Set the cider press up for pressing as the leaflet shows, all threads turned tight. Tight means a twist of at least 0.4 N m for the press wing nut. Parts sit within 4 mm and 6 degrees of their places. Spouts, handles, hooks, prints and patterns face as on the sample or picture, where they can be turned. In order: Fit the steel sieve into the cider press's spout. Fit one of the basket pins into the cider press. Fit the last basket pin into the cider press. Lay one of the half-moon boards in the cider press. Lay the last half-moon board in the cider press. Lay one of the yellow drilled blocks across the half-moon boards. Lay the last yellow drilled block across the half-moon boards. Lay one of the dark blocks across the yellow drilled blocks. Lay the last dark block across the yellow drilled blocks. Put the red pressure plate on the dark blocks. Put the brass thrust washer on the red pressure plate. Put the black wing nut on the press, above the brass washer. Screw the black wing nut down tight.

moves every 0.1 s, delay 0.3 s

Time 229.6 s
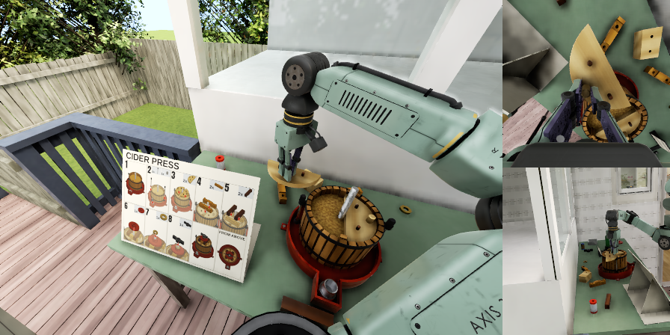C539 R530583345500600500591500543014e584540274 E522540

R510495491499519500500
R509495492500519500500
R509496492500520500500
R509496493500519500500e502499489
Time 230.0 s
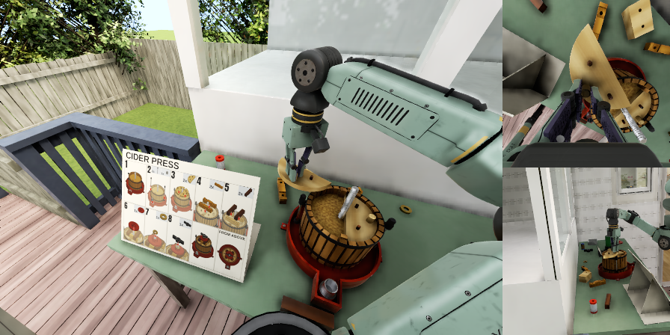C539 R533581342500600500598500519014e586541272 E522540

R510497492500519500500e505506492
R510498492500519500500e504503491
R511498492500519500500
R511499492500519499500
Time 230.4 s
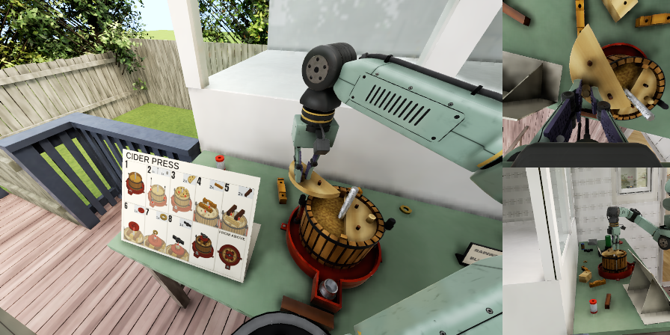C539 R537579339500600500600500490014e586539266 E522540

R510502493500519500500
R510504494500519500500e503503490
R510506495500519500500e506510495
R508508496500519500500
